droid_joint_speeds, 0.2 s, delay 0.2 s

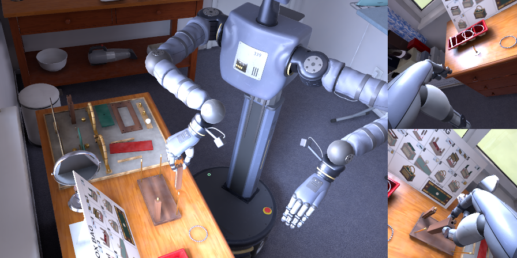R joints 86 0 -86 75 50 -102 102, 590 52 252, -2 0 -100, 86 -51 -2, 7, tips 16 30 124, 16 58 126, 7 45 63, -10 43 56, -22 42 51. L joints 46 94 -56 117 76 -44 20, 461 419 223, 0 0 -100, -99 17 0, 96, tips 15 12 123, 21 -106 124, 4 -106 125, -13 -107 122, -28 -104 102. Torso joints 759. Base. Camera 1311 552 1202, -63 -40 -67, -60 79 9

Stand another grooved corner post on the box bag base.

[-0.03, -0.11, -0.13, -0.18, 0.01, 0.15, 0.04, 1.00, 0.000, 0.000, 0.000, 0.000, 0.000, 0.000, 0.000, 0.000, 0.000, 0.000, 0.000, 0.000, 0.000, 0.000, 0.000, -0.05, -0.02, -0.06, -0.01, -0.09, 0.08, 0.04, 0.00, 0.000, 0.000, 0.000, 0.000, 0.000, 0.000, 0.000, 0.000, 0.000, 0.000, 0.000, 0.000, 0.000, 0.000, 0.000, 0.035, 0.000, 0.000, 0.00]
